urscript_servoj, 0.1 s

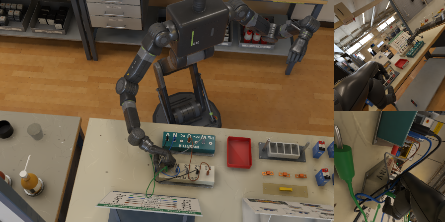R joints 13 43 2 76 105 -44 -144, 573 -439 69, 93 -15 -34, 16 99 3, 10, tips 18 29 107, 17 65 108, 6 43 74, -10 41 66, -21 39 60. L joints 13 45 33 113 100 -97 -34, 360 347 251, 24 -35 -91, -52 75 -42, 10, tips 17 -29 106, 18 -65 107, 7 -43 74, -10 -40 66, -21 -39 59. Torso joints 369. Base. Camera 1189 -743 1716, -48 23 -85, 42 91 1
servoj([0.2299, 0.7507, 0.0273, 1.3318, 1.8360, -0.7651, -2.5213]) # right
rq_move(228) # right
set_thumb([0.018, 0.029, 0.107]) # right
set_index([0.017, 0.065, 0.108]) # right
set_middle([0.006, 0.043, 0.074]) # right
set_ring([-0.010, 0.041, 0.066]) # right
set_little([-0.021, 0.039, 0.060]) # right
servoj([0.2249, 0.7858, 0.5719, 1.9719, 1.7415, -1.6847, -0.5867]) # left
rq_move(227) # left
set_thumb([0.017, -0.029, 0.106]) # left
set_index([0.018, -0.065, 0.107]) # left
set_middle([0.007, -0.043, 0.074]) # left
set_ring([-0.010, -0.040, 0.066]) # left
set_little([-0.021, -0.039, 0.059]) # left
set_torso([0.369])
set_base([0.000, 0.000, 0.0000])

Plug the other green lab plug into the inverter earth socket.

servoj([0.1651, 0.7865, 0.0559, 1.4230, 1.8310, -0.7447, -2.4600]) # right
rq_move(229) # right
set_thumb([0.018, 0.028, 0.107]) # right
set_index([0.017, 0.066, 0.108]) # right
set_middle([0.006, 0.043, 0.073]) # right
set_ring([-0.010, 0.040, 0.066]) # right
set_thumb([0.017, -0.028, 0.106]) # left
set_index([0.017, -0.066, 0.107]) # left
set_base([0.000, 0.000, 0.0002])
